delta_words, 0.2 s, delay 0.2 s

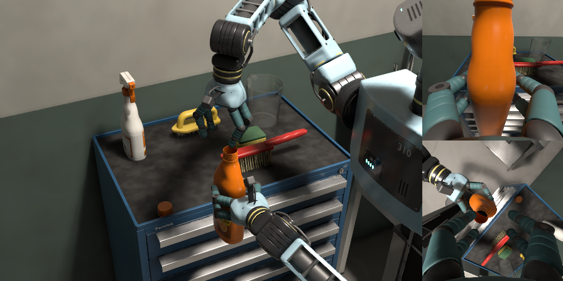R 14 653 974, -9 100 -3, -88 -6 46, 51, tips 18 -34 132, 19 33 131, -19 34 131, -19 -34 131. L 34 812 962, -40 21 89, 91 0 41, 51, tips 18 32 130, 19 -35 131, -19 -37 131, -19 32 130. Camera 962, -1 57 82, 100 1 0

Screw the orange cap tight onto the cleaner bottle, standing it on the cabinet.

R left 66 down 25 away 43 tipnear 1 ccw 15 tipleft 12 open 1t500500500i500500500m500501500r500499500 L left 1 up 1 close 15t500476493i500540486m500539487r500463486
